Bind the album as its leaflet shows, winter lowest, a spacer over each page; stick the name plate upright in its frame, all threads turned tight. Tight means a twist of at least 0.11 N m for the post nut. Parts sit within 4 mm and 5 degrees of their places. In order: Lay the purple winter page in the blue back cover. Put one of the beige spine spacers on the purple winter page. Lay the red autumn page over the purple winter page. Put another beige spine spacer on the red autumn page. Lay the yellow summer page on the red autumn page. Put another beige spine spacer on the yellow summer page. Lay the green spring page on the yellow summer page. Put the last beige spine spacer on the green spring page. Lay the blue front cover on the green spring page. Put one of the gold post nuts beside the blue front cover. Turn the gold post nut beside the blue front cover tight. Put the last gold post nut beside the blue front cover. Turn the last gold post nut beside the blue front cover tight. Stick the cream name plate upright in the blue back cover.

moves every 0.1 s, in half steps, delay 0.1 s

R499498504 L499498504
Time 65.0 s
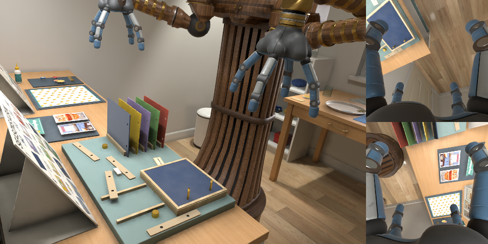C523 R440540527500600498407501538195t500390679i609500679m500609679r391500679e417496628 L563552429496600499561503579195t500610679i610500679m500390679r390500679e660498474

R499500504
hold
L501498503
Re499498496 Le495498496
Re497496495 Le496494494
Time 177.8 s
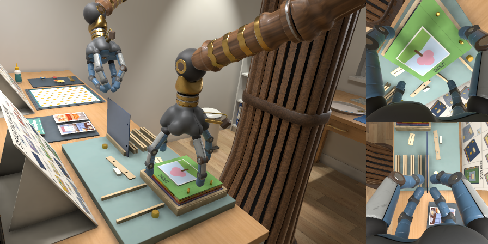C523 R442575499532582452408539505025t500478679i523500679m500522678r478500679e454474621 L507605429500600501554501416172t500592679i595500679m500401679r405500679e579479377

L427494500502526501500t500499500i488500500m500512500r511500500
L427494500502524501500t500496499i488500500m500512500r512500500
L429494498500524500500t500493499i488500500m500512500r512500500e437492532
L429494498500524500500t500492500i488500500m500512500r512500500e436492536
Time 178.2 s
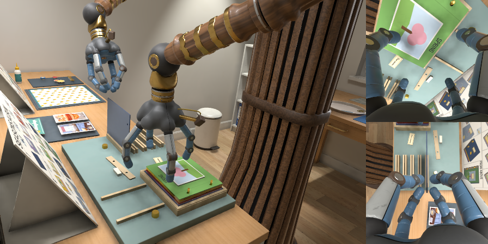C523 R441575499532582452408539505025t500478679i523500679m500522678r478500679e454473621 L491604429501600502537501407155t500590679i582500679m500415679r417500679e566478382

L427494500502524501500t500491500i488500500m500512500r512500500e442498538
L428494502501524503500t500491500i488500500m500512500r512500500e445502541
L429494505499524502500t500491500i488500500m500512500r512500500
L432496510499524502500t500491500i488500500m500512500r512500500
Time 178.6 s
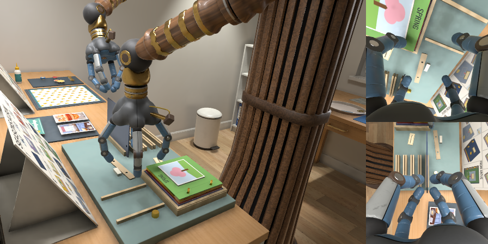C523 R442575499532582452408539505025t500478679i523500679m500522678r478500679e454473621 L474603429502600502519502402130t500579679i568500679m500429679r431500679e553476390

L443498522502520501500t500490500i488500500m500512500r512500500
L457500530500516500500t500488500i488500500m500512500r512500500
L469500538499512502500t500488500i488500500m500512500r512500500e461506542
L475502545499510502500t500488500i488500500m500512500r512500500e466504540
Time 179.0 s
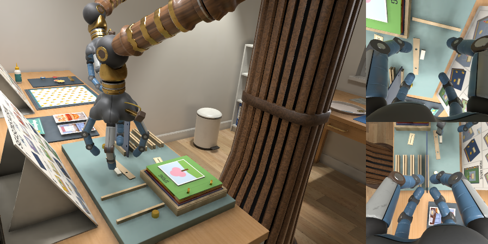C523 R442575499532582452408539505025t500478679i523500679m500522678r478500679e454473621 L461603433504600503503502400103t500566679i554500679m500443679r445500679e543478400

L479502546499508502500t500488500i488500500m500512500r512500500e468508540
L485504548499506502500t500488500i488500500m500512500r513500500e473510540
L490502543499506502500t500488500i488500500m500512500r513500500
L496502539t500488500i488500500m500512500r513500500
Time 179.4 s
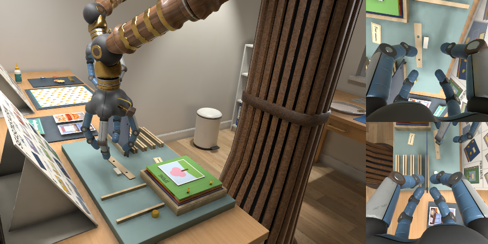C523 R442575499532582452408539505025t500478679i523500679m500522678r478500679e454473621 L456604443503600502497502400074t500551679i540500679m500457679r459500679e537479408

L500502532t500488500i494500500m500511500r506500500
L503502530t500488500i495500500m500506500r505500500
L505502529t500488500m500505500
L507502525t500498499i493500498m500506498r507500498
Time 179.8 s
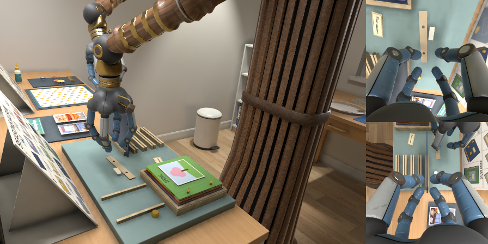C523 R442575499532582452408539505025t500478679i523500679m500522678r478500679e454473621 L455605451503600502495502400046t500536679i530500679m500470679r470500679e534480412

L505500516t500499500i499500500m500502500r501500500
Lt500498500
Lr498500500
Li501500500m500499500
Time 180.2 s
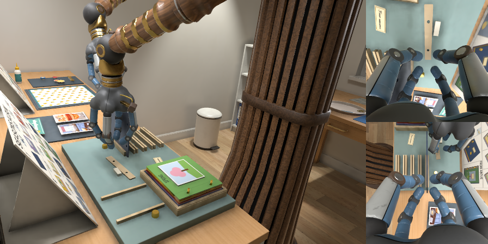C523 R442575499532582452408539505025t500478679i523500679m500522678r478500679e454473621 L455605455503600502495502400039t500532679i526500679m500473679r474500679e534481413

L503502499
L501518498
L501536498e493522529
L503546499e493528536
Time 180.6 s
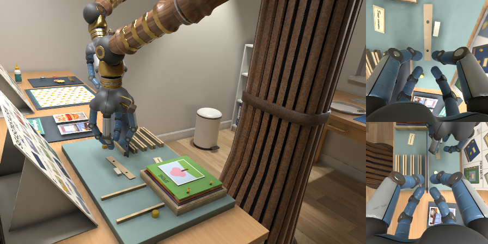C523 R442575499532582452408539505025t500478679i523500679m500522678r478500679e454473621 L455606455503600502495502400036t500528679i528500679m500472679r472500679e534482414

L503548497e497532537
L503542499e497532535
L503536499e498526531
L504526501e497520528
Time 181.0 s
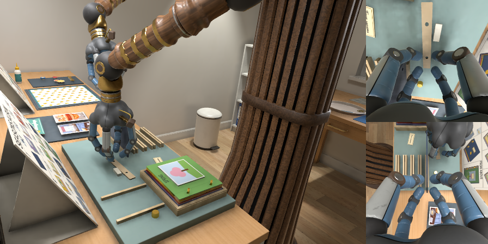C523 R442575499532582452408539505025t500478679i523500679m500522678r478500679e454473621 L455618454503600502495502400036t500528679i528500679m500472679r472500679e533488421

L504520499e498516525
L503510499
Lt500497500i497500500m500503500r502500500
L504502501502502501500t500496500i495500500m500505500r504501500
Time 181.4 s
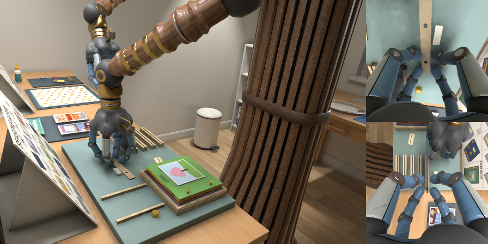C523 R442575499532582452408539505025t500478679i523500679m500522678r478500679e454473621 L455622454503600502495502400035t500527678i528500679m500472679r473499678e533491424

hold
Lt500495500i495500500m500505500r504501500
Li495500500m500505500r504500500
Lt500495500i499500500m500505500r504500500
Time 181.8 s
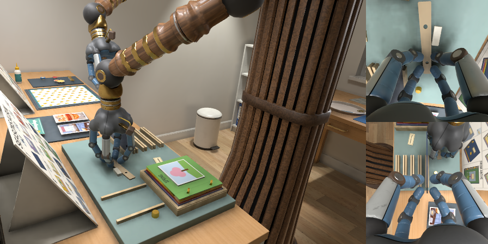C523 R442575499532582452408539505025t500478679i523500679m500522678r478500679e454473621 L455622453503600502495502400028t500525679i523500679m500477679r476500678e533491424

Lt500494500m500503500r500499500
Lt500494499m500500499r500499500
Lt500494499
Lt500493499
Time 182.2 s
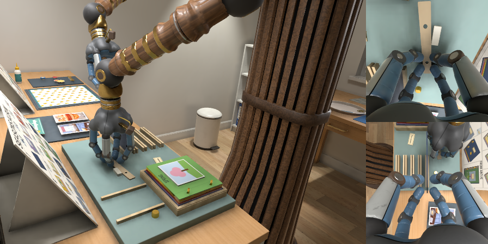C523 R442575499532582452408539505025t500478679i523500679m500522678r478500679e454473621 L454622453503600502495502400022t500521680i523499679m501479680r477501679e533490424

hold
L506504508t500493499
Lt500491499
hold
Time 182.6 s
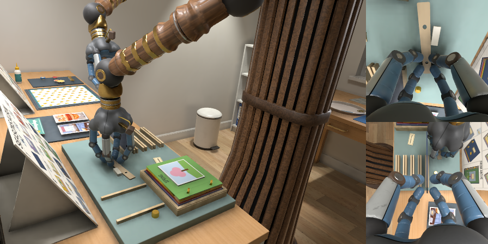C523 R442575499532582452408539505025t500478679i523500679m500522678r478500679e454473621 L454622453502600501495501400020t500518681i523498679m501478679r477500679e533490423

Lt500490498
Lt500492497i498502499r502500499
Lt500491495i493502497m499506497r506500497
Lt500491495i492502497m499508497r507500497
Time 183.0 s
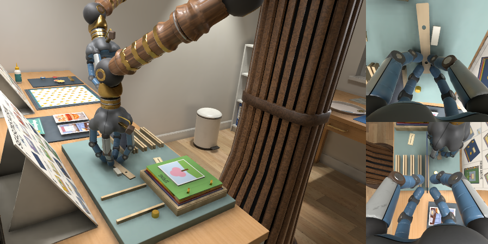C523 R442575499532582452408539505025t500478679i523500679m500522678r478500679e454473621 L454621453502600501495501400018t500515682i524497680m501477679r478500679e533490423

L506504508
L506494508i492503496
L506480506
L508466496500496500500
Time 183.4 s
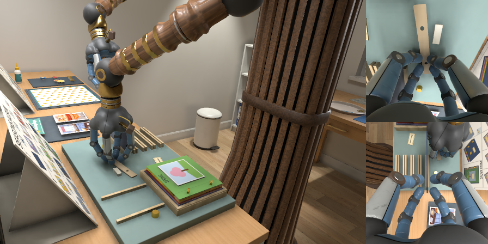C523 R442575499532582452408539505025t500478679i523500679m500522678r478500679e454473621 L455621455503600502494502400015t500513681i523495680m502478679r480501678e533490423

L511462487500490500500
L516458476500480500500e510476461
L526454464500472500500e518472449
L540456454500462500500e530474438
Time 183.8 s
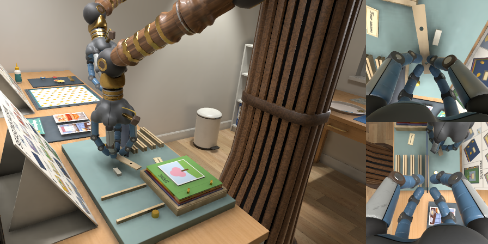C523 R442575499532582452408539505025t500478679i523500679m500522678r478500679e454473621 L456614452502600502503502400015t500513681i523495679m502478679r480502678e535485415

L556466449501454498500e544482434
L569480449501452498500e554492435
L575488450500450500500e559496439
L577492451498450499500e562498444
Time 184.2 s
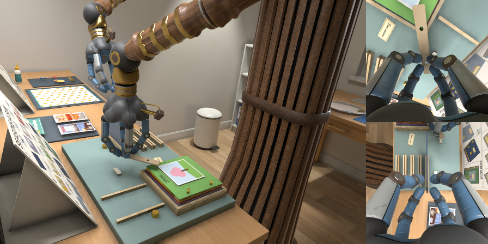C523 R442575499532582452408539505025t500478679i523500679m500522678r478500679e454473621 L469606440501600502539502408015t500513681i523495679m502478679r480502678e546480399

L577492451499452497500e565502449
L577494451501452498500e570504453
L577494451500452500500e571502456
L577494451498450499500
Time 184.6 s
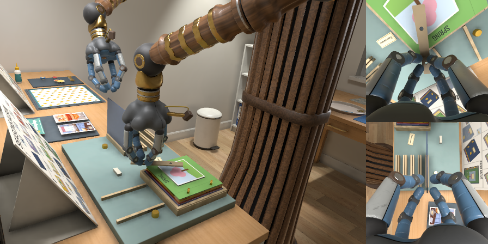C523 R442575499532582452408539505025t500478679i523500679m500522678r478500679e454473621 L483605430500600502567501426015t500513681i523495679m502478679r480502678e562480386

L579494452499450497500
L576494453499452497500
L573494454498454499500e576502472
L568494459498458499500e568500478
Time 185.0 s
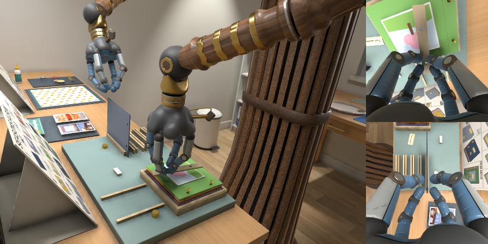C523 R442575499532582452408539505025t500478679i523500679m500522678r478500679e454474621 L500604419500600501590500456015t500513681i523495679m502478679r480502678e580481377

L556496463500464500500e557504485
L537508476500476500500
L521518488501488498500
L509514497
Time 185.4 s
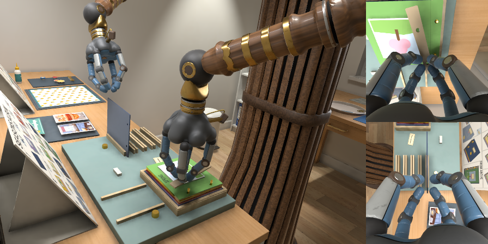C523 R442575499532582452408539505025t500478679i523500679m500522678r478500679e454474621 L511604412499600500598501482012t500513681i521494678m501482678r484500676e594481373

hold
L502500501
hold
hold
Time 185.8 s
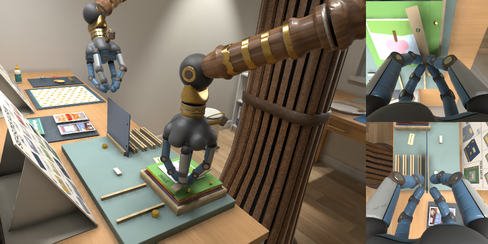C523 R442575499532582452408539505025t500478679i523500679m500522678r478500679e454474621 L512606411500600500599500483012t500513681i521494678m501482678r484500676e594482373

L506498502497508501500
L508498502497516503500
L508498502497520503500
L510498503497522503500
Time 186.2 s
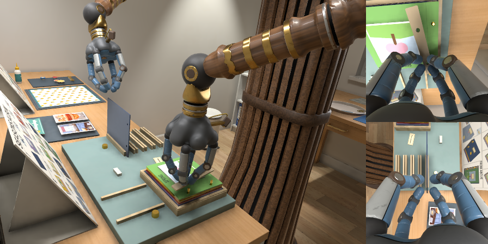C523 R442575499532582452408539505025t500478679i523500679m500522678r478500679e454474621 L513606411499600499597501477012t500513681i521494678m501482678r484500676e594482373

L509498505499522504500
L507498504499518502500
hold
hold
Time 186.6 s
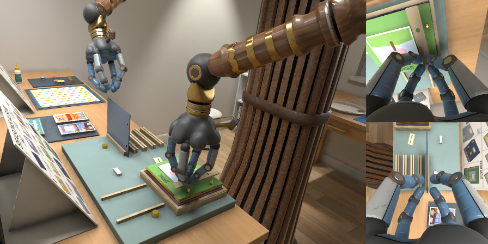C523 R442575499532582452408539505025t500478679i523500679m500522678r478500679e454474621 L514606412497600498592502462012t500513681i521494678m501482678r484500676e595480372

hold
L509498492499500502500
L515500486
L516500484
L515502486e503492497
